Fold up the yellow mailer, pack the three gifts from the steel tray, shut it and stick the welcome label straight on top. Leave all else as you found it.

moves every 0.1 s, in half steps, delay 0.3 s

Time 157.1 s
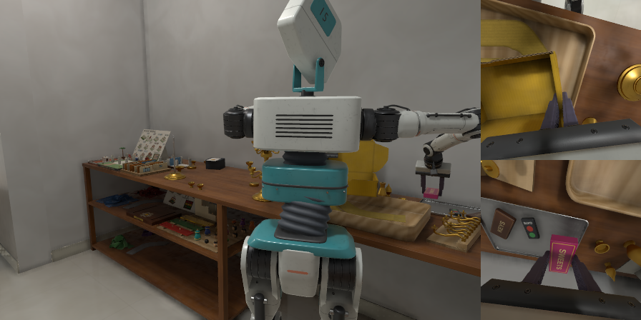C510 R721599598531585543419500559055e690515501 L599592614502600504405500532009e528505596

R423434471500492500500
R419438468499490502500
R412450466499490502500
R406464465499492502500
R402478462498492501500
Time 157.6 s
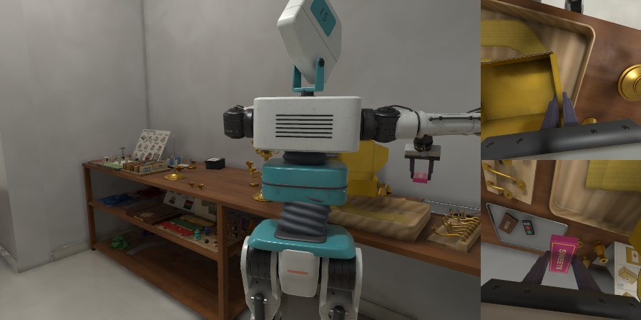C510 R701580590529584545415500553055e690514487 L599592614502600504405500532009e528505596

R400486463498492499500
R397490473500492500500
R394494487499494502500
R396500512499496502500e504470580
R400502534499496502500 Le502494499
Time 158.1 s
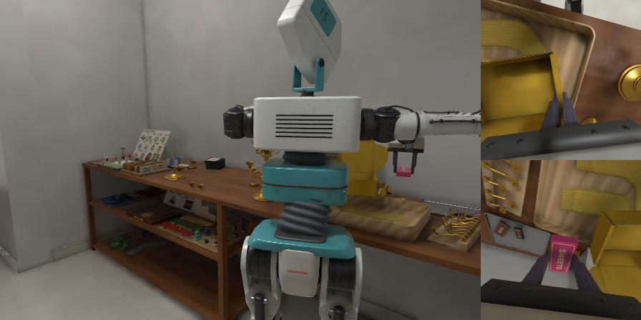C510 R675572581525584547411501546055e690514480 L599592614502600504405500532009e528505596

R405502547
R409506548
R427504543500498500500
R449502530
R471500515
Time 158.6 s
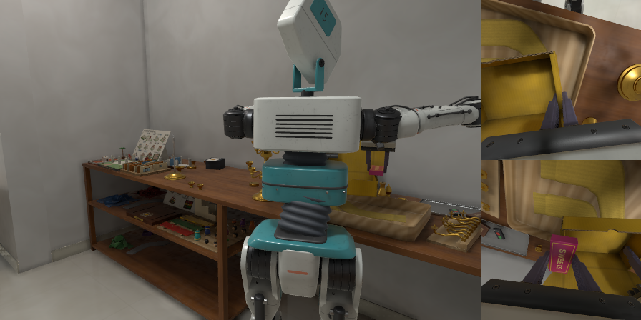C510 R646572589523585548410500544055e688505510 L599592614502600504405500532009e528504596

R491500504
hold
R500500500500498500500
R500500500
hold
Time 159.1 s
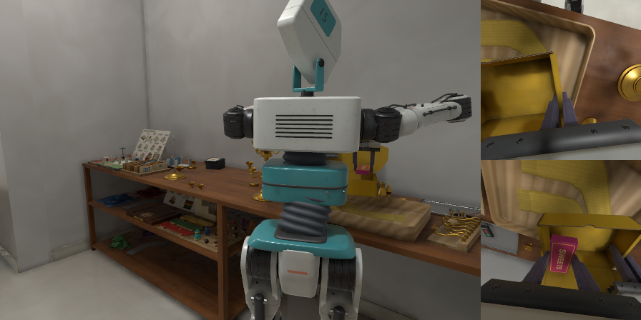C510 R639572593523585548410500543055e685503520 L599592614502600504405500532009e528504596

hold
hold
R502538507
R505578512e497528518
R504588509e494532521
R501574504e498530514
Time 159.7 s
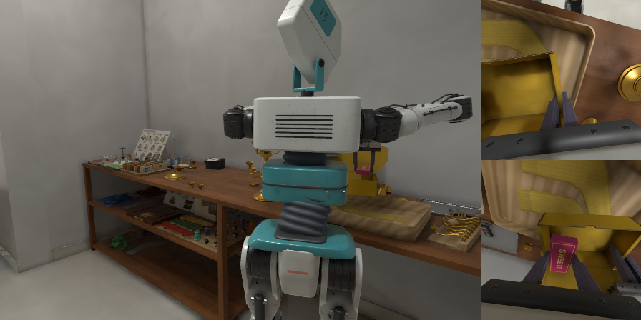C510 R639575593523585548409500542055e685505520 L599592614502600504405500532009e528504596

R500554500
R498538499500500500510
R500520500500500500507
hold
R501500498
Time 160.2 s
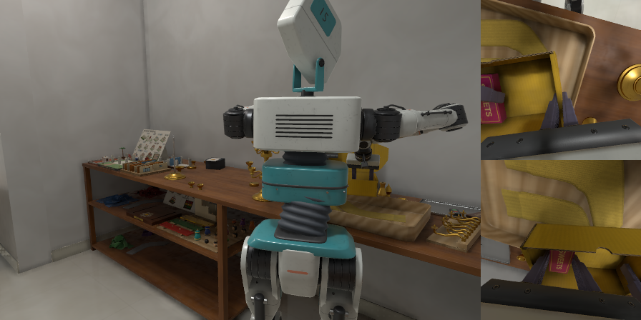C510 R639594595523585548409500542055e684512525 L599592614502600504405500532009e528504596

hold
hold
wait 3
R500468500
R500436500
R503412497e506458477
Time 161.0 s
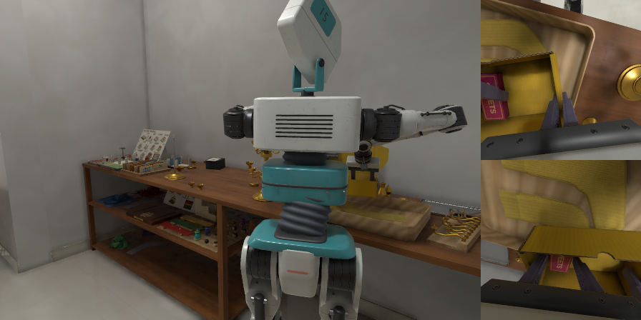C510 R640594595523585548409500542062e684513524 L599593614501600504405500532009e528504596

R510406494e506456470
R524426486
R544456474
R568478460
R586492450
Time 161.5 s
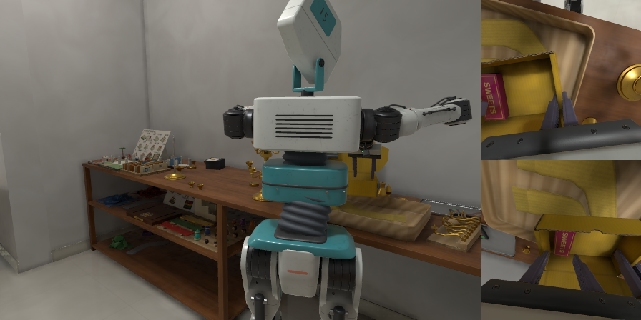C510 R641575594523585548409500542062e687504516 L599593614501600504405500532009e528504596

R594500450
R596502457500500500497
R599506470
R604512482
R606516489501502498497
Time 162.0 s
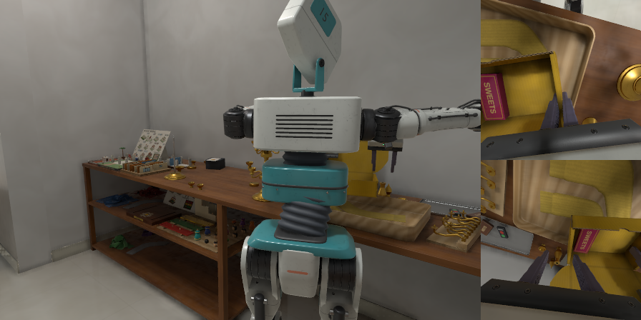C510 R659571583522585548409500542062e691510492 L599592614501600504405500532009e528504596

R606516491501502498495
R604518490
R603524492
R597540492e494508490
R593552493e498508501
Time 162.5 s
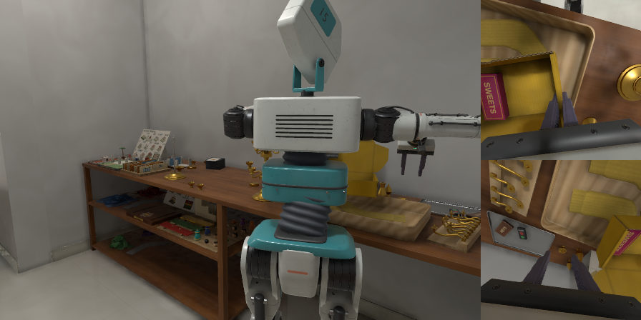C510 R687574578522585548409500542054e688517472 L599593614501600504405500532009e528504596

R588558494
R584560493
R585564491
R584562493
R572554494
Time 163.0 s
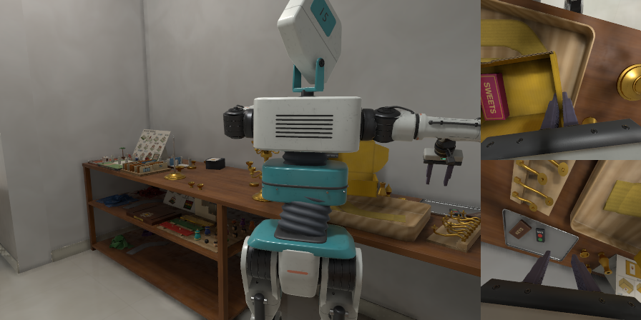C510 R716587576522585548409500542054e687518471 L599592614501600504405500532009e528504596

R557542496 L500498500499498498500
R531524500
R510508501 L500498500499500498500
hold
hold
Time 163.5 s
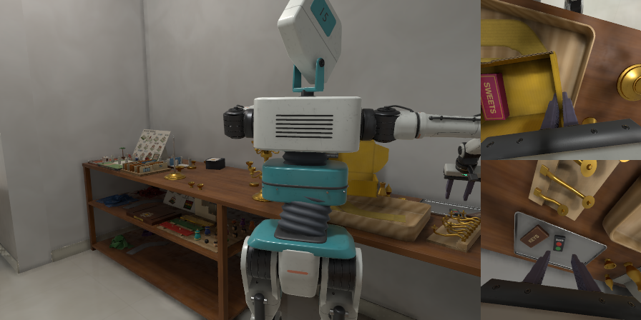C510 R735601574522585548409500542054e689517479 L599592615501600504405500531009e528504596

hold
hold
R503526505500500500496
R507552512
R509562515 L502500501
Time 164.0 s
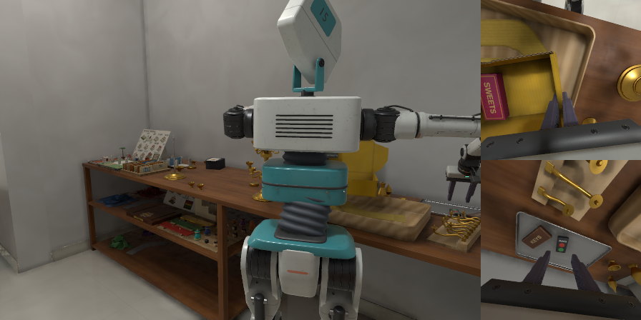C510 R736602574523585548409500543054e689517479 L599592615501600504405500531009e528504596

R507554514
R504542509
R502530507
R503514505
hold
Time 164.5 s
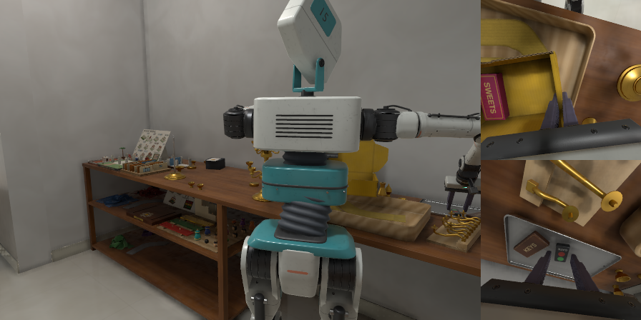C510 R737615577522585548409500542050e691518488 L599593615501600504405500531009e528504596

R500500500
R498500499500500500481
hold
hold
R501500498
hold
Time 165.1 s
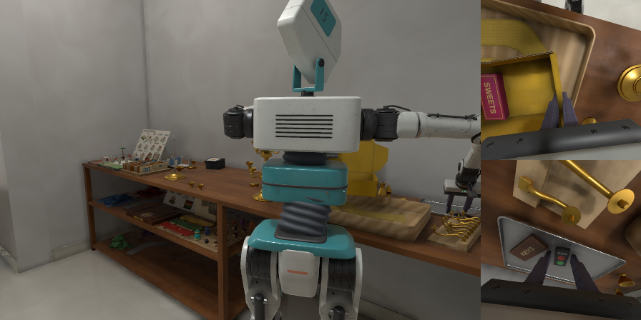C510 R738617578523585548409500543050e691519492 L599593615501600504405500531009e528504596

hold
R500500500
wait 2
R498470499
R492438498500498500500
R476416498500490500500 L501498498
R459408499500482500500
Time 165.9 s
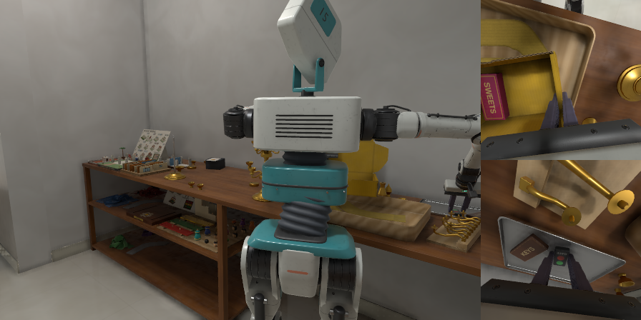C510 R738617578523585548409500542035e691518490 L599593615501600504405500531009e528504596

R444416502499472502500
R431426503499464502500
R422434504500462500500
R420438504500462500500
R420440504499462502500
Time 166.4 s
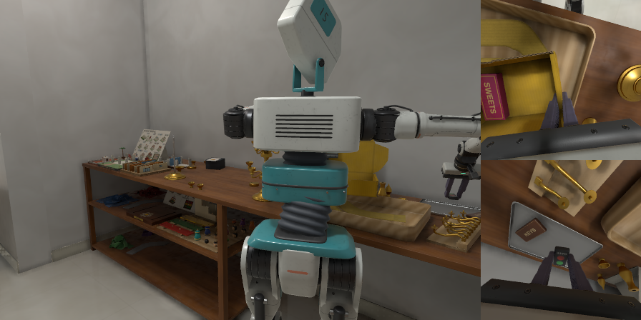C510 R730597578517585550405500531035e689517478 L599593614501600504405500531009e528504596

R420442506499460502500
R414450504499460502500
R406458504499460502500
R400470505499462502500
R393480505499464502500
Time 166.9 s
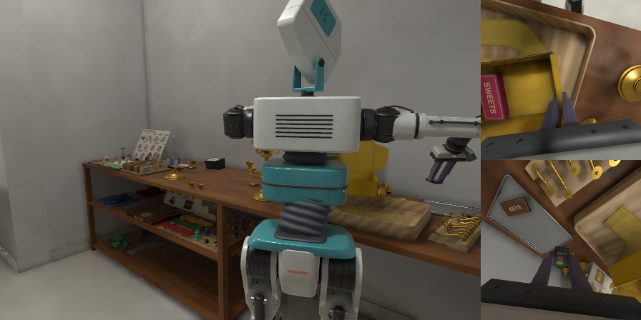C510 R709580579498585553400501496035e688517471 L599593614501600504405500531009e528504596

R391488504500464500500
R391490506500464500500
R392492517499470502500
R395496530499478502500
R400498542501484502500
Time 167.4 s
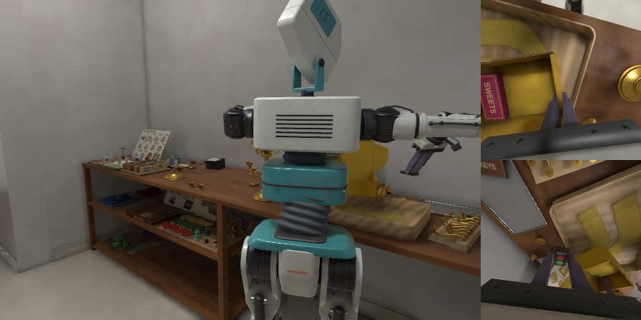C510 R679572580479585548409501458035e688516473 L599593614501600504405500531009e528504596

R404500551502490501500e510478573 Le496500501
R405502556500494500500
R408502559500494500500
R406504558501494502500
R411502557502494501500e489480590
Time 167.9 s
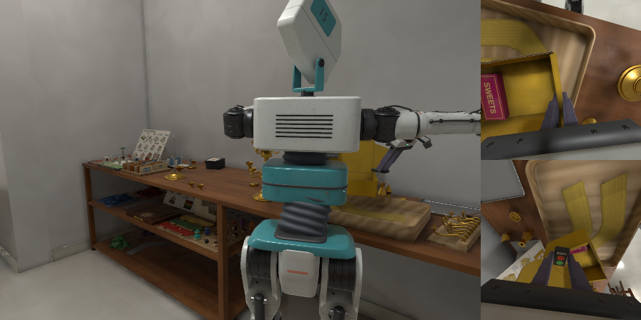C510 R651571591471585544417500444035e691511491 L599593614501600504405500531009e528504596

R428500547502496501500e483478578
R448500534
R473500518
hold
hold
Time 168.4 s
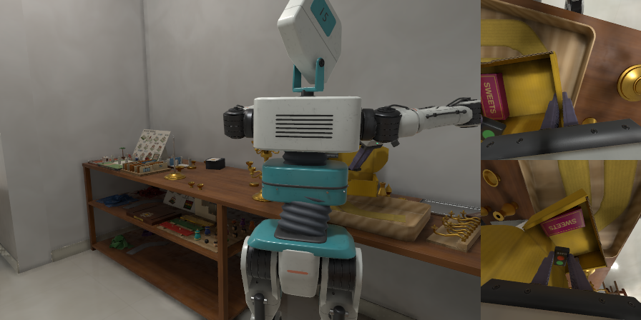C510 R628572605468585542420500440035e688506513 L599593614501600504405500531009e528504596

R501498498500498500500
hold
R500500500
R501508502
R502540507
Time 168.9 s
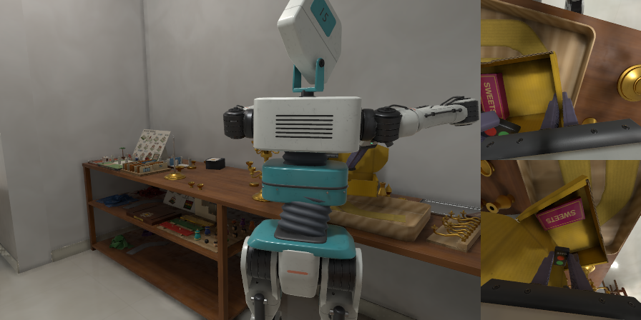C510 R626572606468585542420500439035e687506514 L599593614501600504405500531009e528504596

R502574509
R502584507
R501574504
R500556500e497514512
R500538500500502500510
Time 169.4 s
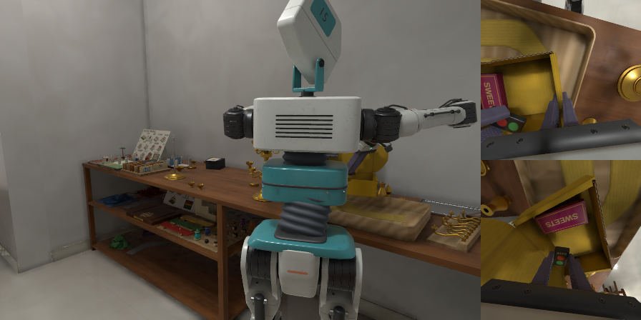C510 R626581607468585542421500439035e687509517 L599593614501600504405500531009e528504596

R500518500500500500507
hold
hold
hold
hold
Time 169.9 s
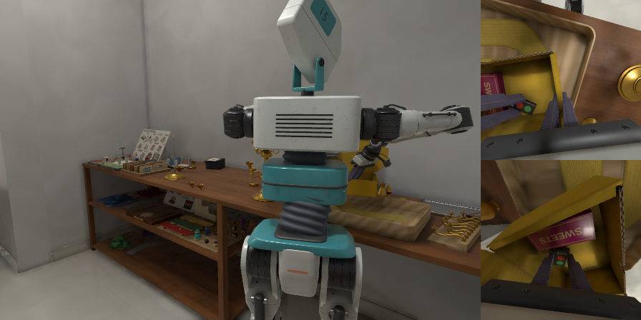C510 R626594608468585542420500439035e686513519 L599593614501600504405500531009e528504596

R500500500
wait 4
R500470500
R501436498
R503412497500502500500
R508406494
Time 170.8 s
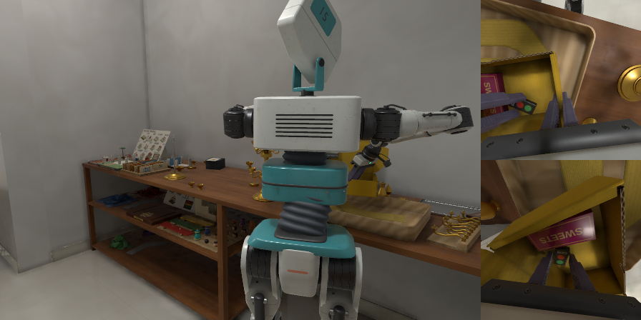C510 R626592608468585542420500439042e687512519 L599593614501600504405500531009e528504596

R523426483500504500500
R541456469500508500500e512490445
R564480455500514500500e513500427
R579494442500516500500
R585498436500518500500
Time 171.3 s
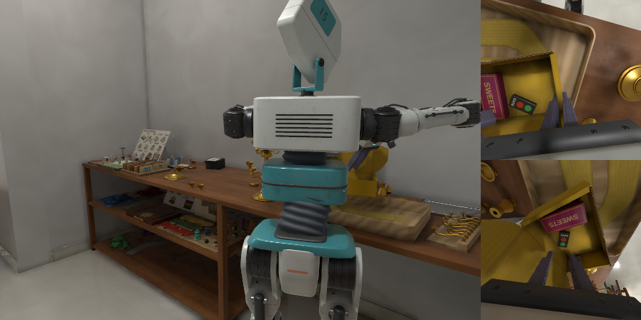C510 R630573605469585543419500442042e688508513 L599593614501600504405500531009e528504596

R587498436498518499500
R587500438498518499500
R586502440498520499504
R588504449498526499500
R589506461500532500508
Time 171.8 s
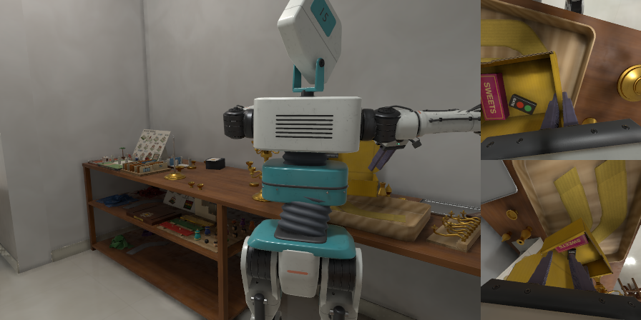C510 R654571587477585548410500457042e690514482 L599593614501600504405500531009e528504596

R583508474500536500500
R577508483498536499504
R574508486498536499500
R574508486500538500505e491512485
R572508486501538498500
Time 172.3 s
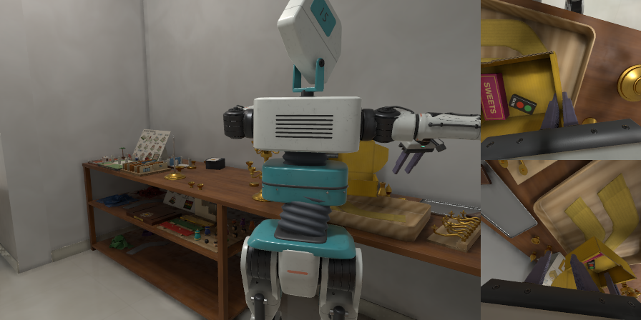C510 R677572578492585553401500485054e686518467 L599593614501600504405500531009e528504596

R571508488501536498504
R571510488500536500500
R571510488500538500500
R570516485498538499500
R568522487498536499500
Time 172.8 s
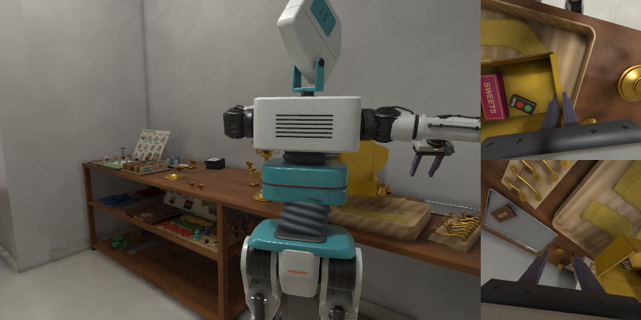C510 R697575574510585552402499520063e685520464 L599593614501600504405500531009e528504596

R567530489501536498500
R565536488501536498503
R565538488500536500500
R565540488500538500500
R563540488501538498500
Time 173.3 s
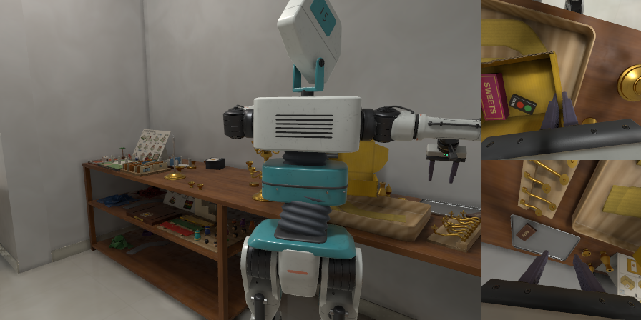C510 R716582571527585545415500552063e686519466 L599593614501600504405500531009e528504596

R563538488501536498500
R563538488500536500500
R563540488500536500500
R565540488501536498500
R561538487501536498500
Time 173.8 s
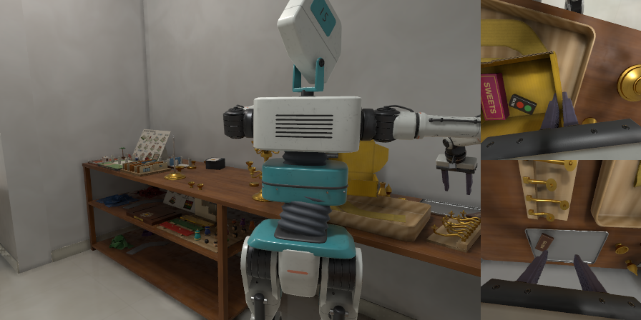C510 R733592567541585533438500578066e688517474 L599593614501600504405500531009e528504596

R548530490500528500500
R535520495500520500500
R518508496
hold
hold
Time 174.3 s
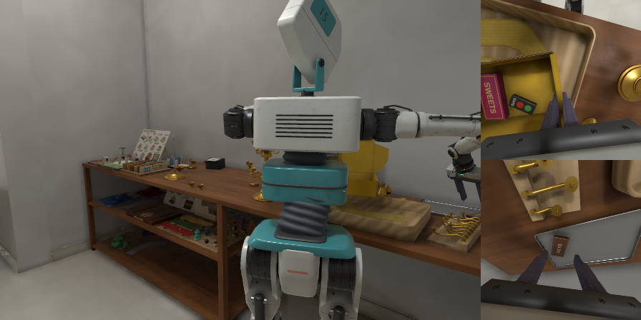C510 R748602565549585520462500593066e690517485 L599593614501600504405500531009e528504596

hold
hold
R506528502500500500497e501496521 Le496500501
R512554503500500500497
R515558504
R514554504
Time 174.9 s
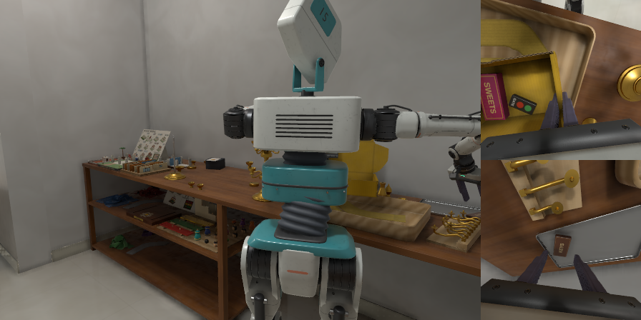C510 R749602564549585520463500593066e691516487 L599593614501600504405500531009e528504596

R510540503
R506528502
R504514501
R502504501
hold
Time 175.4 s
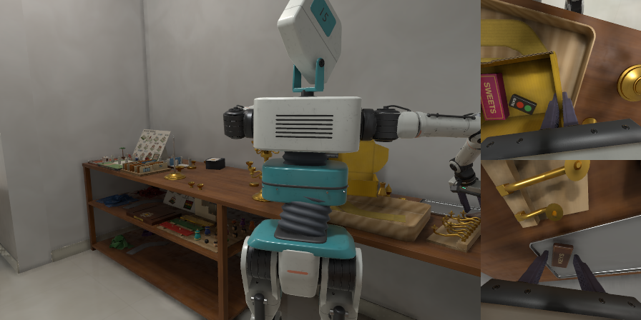C510 R752615565549585519463500593063e691518495 L599593614501600504405500531009e528504596

R498500501500500500480
hold
R500500500
hold
hold
